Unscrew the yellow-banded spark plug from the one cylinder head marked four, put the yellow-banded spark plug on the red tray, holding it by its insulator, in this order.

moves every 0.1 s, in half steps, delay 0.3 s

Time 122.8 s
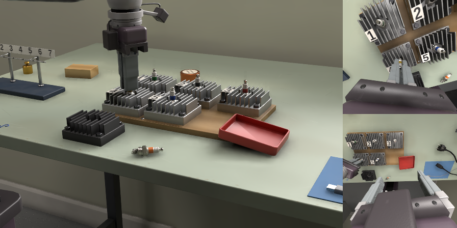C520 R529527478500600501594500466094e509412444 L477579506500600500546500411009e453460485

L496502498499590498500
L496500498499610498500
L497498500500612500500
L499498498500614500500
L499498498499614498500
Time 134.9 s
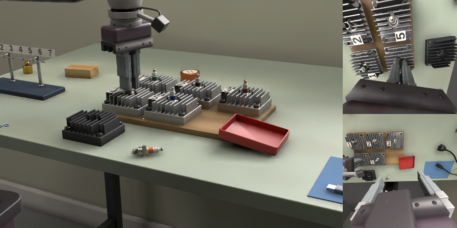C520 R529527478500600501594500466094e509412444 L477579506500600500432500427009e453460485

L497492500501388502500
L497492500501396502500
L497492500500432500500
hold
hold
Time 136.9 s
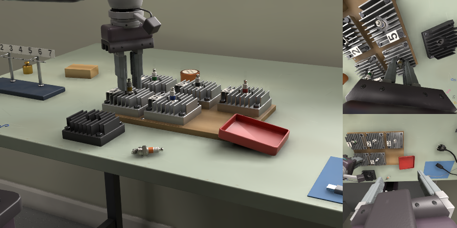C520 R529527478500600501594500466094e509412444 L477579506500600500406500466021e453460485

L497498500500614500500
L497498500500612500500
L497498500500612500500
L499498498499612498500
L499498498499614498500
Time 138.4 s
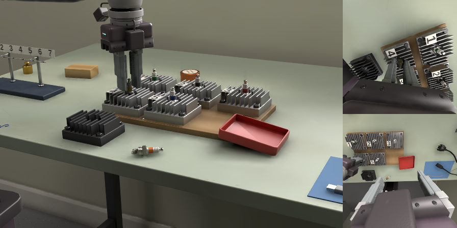C520 R529527478500600501594500466094e509412444 L477579506499600500592501540021e453459485

L497498500502604499479
L497498500502564499500
L499498498500510500500
L499498498500452500500
L499498498500410500500
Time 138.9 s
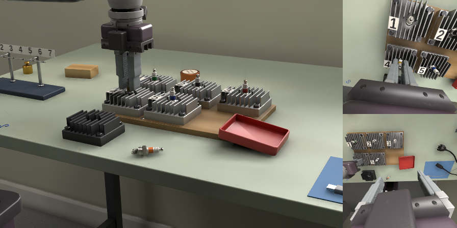C520 R529527478500600501594500466094e509412444 L477579506500600501585500447010e453460485

L499498498500390500500
L499498498500386500500
L499498498500386500500
L499498498500388500500
L499498498500388500500
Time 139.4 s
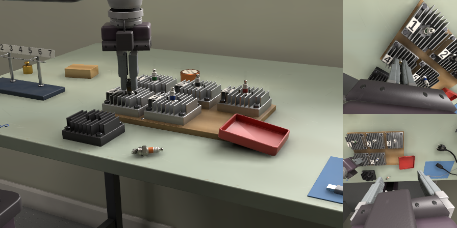C520 R529527478500600501594500466094e509412444 L477579506500600500600500506009e453460485

L499498498501388502500
L499498498501386502500
L499498498500386500500
L499498498500388500500
L499498498500388500500
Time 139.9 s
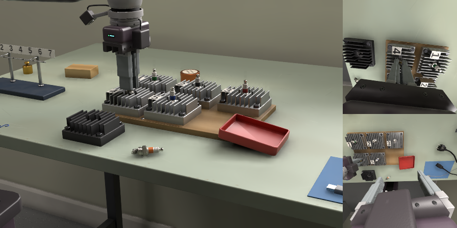C520 R529527478500600501594500466094e509412444 L477579506499600500547500588009e453460485

L499498498500386500500
L499498498500386500500
L499498498500388500500
L500498500500388500500
L500498500502386499500
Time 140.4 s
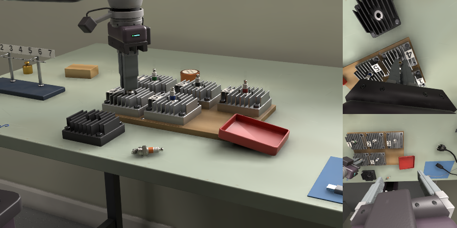C520 R529527478500600501594500466094e509412444 L477579506499600500448500586009e453460485

L500498500502386499500
L500498500500388500500
L500498500500388500500
L499496498501386502500
L499496498503388500500
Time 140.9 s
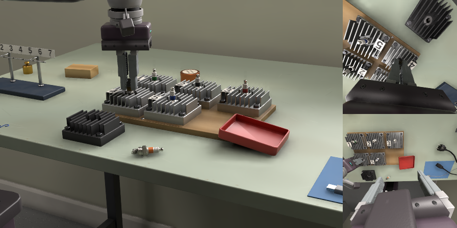C520 R529527478500600501594500466094e509412444 L477579506500600499400500500009e453460485

L499496498502388499500
L499496498500388500500
L499494498500386500500
L499494498500386500500
L499494498500386500500
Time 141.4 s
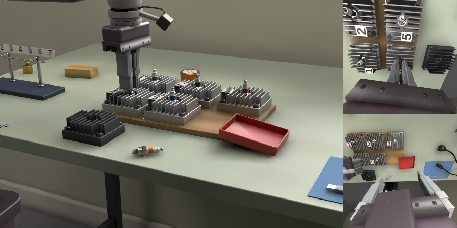C520 R529527479500600501594500466094e509412444 L477579506500600500448500414009e453459485

L499492498501396502500
L499492498501434502500
L499492498500474500500
hold
hold
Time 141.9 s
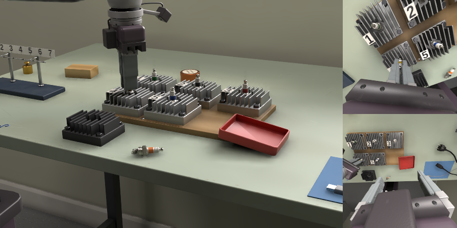C520 R529527479500600501594500466094e509412444 L477579506500600500541500409009e453459485

L499496498500504500512
L499498498500516500500
L496498498500552500500
L496500498500590500500
L497500500499610498500
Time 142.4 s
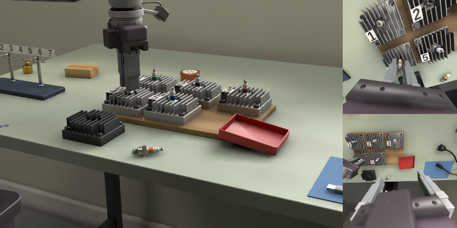C520 R529527478500600501594500466094e509412444 L477578506500600500544500410022e453459485

L499500498499612498500
L497498500500612500500
L498498497500614500500
L498498497499614498500
L499498498499612498500
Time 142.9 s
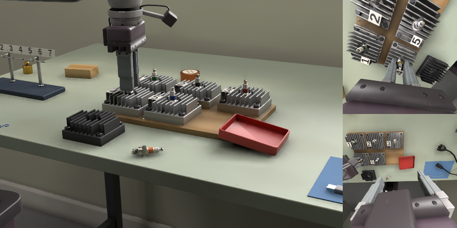C520 R529527478500600501594500466094e509412444 L477579506500600500462500407021e453459485

L497498500500612500500
L497500500500614500500
L497498500500614500500
L497498500500612500500
L498498497500612500500
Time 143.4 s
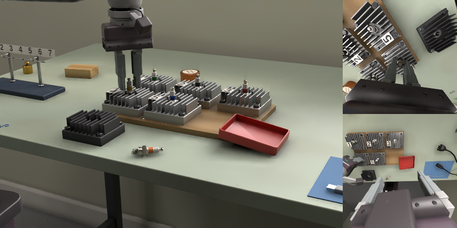C520 R529527478500600501594500466094e509412444 L477578506500600500401500485021e453459485

L498498497500614500500
L499498498500614500500
L497498500500612500500
L497498500500612500500
L497498500500614500500
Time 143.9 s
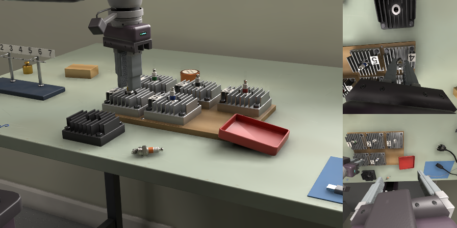C520 R529527478500600501594500466094e509412444 L477578506500600500436500577021e453459485

L499498498500614500500
L499498498500612500500
L499498498500612500500
L497500500500612500500
L497500500500614500500
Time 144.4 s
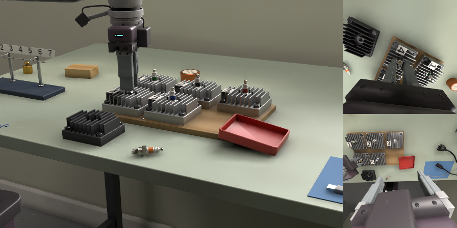C520 R529527478500600501594500466094e509412444 L477578506500600500533500594021e453459485

L497498500499614498500
L499498498499612498500
L499498498500612500500
L499498498500614500500
L497498500500604500479
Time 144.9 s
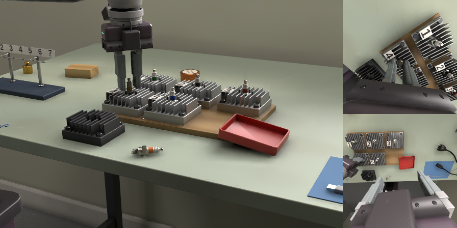C520 R529527478500600501594500466094e509412444 L477579506500600500598500520021e453459485

L497498500499562498500
L499498498500510497500
L499498498502452499500
L499498498501410502500
L499498498500390500500
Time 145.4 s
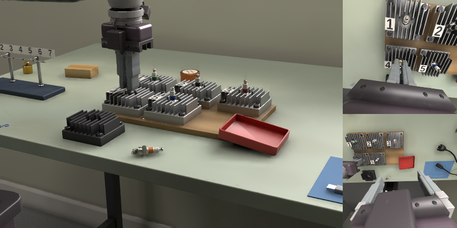C520 R529527478500600501594500466094e509412444 L477579506500600500584500445010e453459485

L499498498500388500500
L499498498500388500500
L499498498500388500500
L499498498500386500500
L499498498501386502500
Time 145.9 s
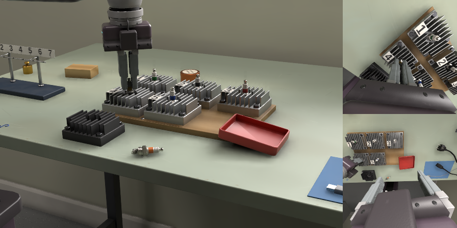C520 R529527478500600501594500466094e509412444 L477579506500600500597500526009e453459485

L499498498501388502500
L499498498500388500500
L499498498500386500500
L499498498500386500500
L499498498500388500500
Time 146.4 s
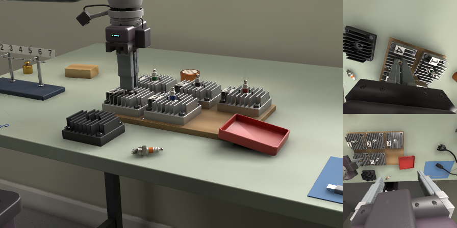C520 R529527478500600501594500466094e509412444 L477578506499600500528500596009e453459485

L499498498500388500500
L499498498500388500500
L499498498500386500500
L499498498502386499500
L500498500502388499500
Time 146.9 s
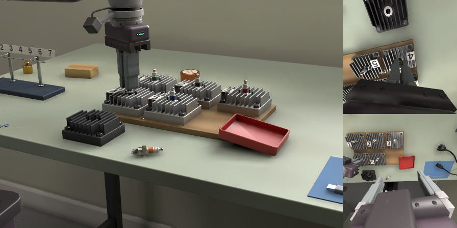C520 R529527478500600501594500466094e509412444 L477578506499600500432500573009e453459485

L500498500500388500500
L499498498500386500500
L499498498500386500500
L499496498500388500500
L499496498501388502500
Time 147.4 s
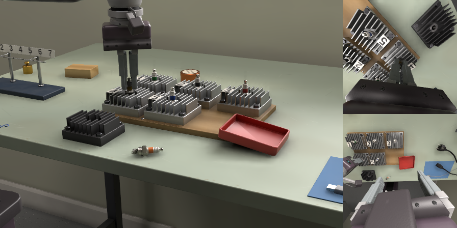C520 R529527478500600501594500466094e509412444 L477578506500600499402500480009e453459485

L499496498501388502500
L499494498500386500500
L499494498502386499500
L499494498501386502500
L499494498500394500500
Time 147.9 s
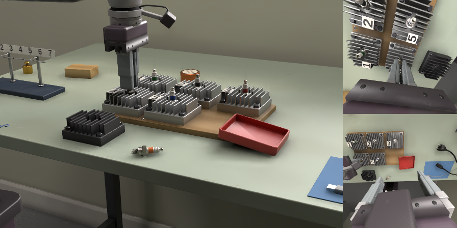C520 R529527478500600501594500466094e509412444 L477578506500600500467500406009e453459485

L499494498500432500500
hold
hold
hold
L499496498502504499512
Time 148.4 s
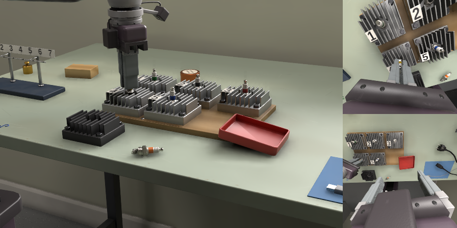C520 R529527478500600501594500466094e509412444 L477578506500600500546500411009e453459485

L499498498502516499500
L496500498500552500500
L496500498498590501500
L497500500500610500500
L499500498499612498500
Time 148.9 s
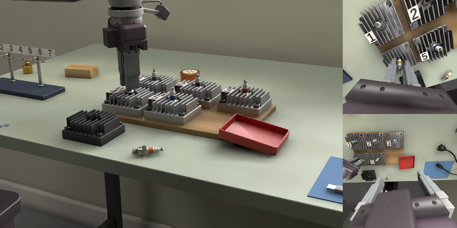C520 R529527478500600501594500466094e509412444 L477578506500600501538500407021e453459485

L499498498499612498500
L497498500500614500500
L497498500500614500500
L498498497500612500500
L499498498500612500500
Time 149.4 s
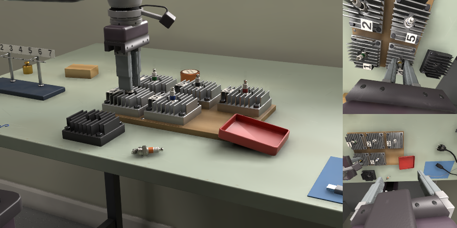C520 R529527478500600501594500466094e509412444 L477578506501600500444500417021e453459485

L497498500500614500500
L497498500500614500500
L496498498499612498500
L498498497498612501500
L499498498500612500500
